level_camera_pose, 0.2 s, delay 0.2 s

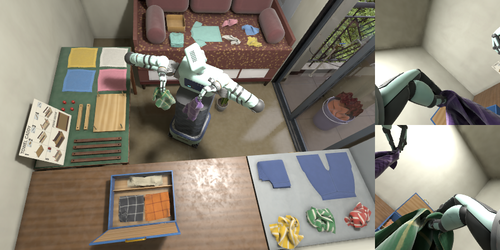R -58 1109 810, -1 71 -71, -2 -71 -71, 0, tips 13 30 106, 18 42 105, 3 42 106. L 169 1047 724, -59 61 -53, 46 79 41, 0, tips 12 -30 106, 14 -42 105, 2 -40 106. Base. Camera 1580, 8 89 45, 100 -9 0
R486777452499571429498429429000t500500500i500500500m500500500 L542762431441561447546579541000t500500500i500500500m500500500 B500500500

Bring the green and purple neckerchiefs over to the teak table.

R486777451499571429498429429000t502523491i498486493m501491495 L543762430441561447546579541000t503478491i502511496m502507496 B578512557
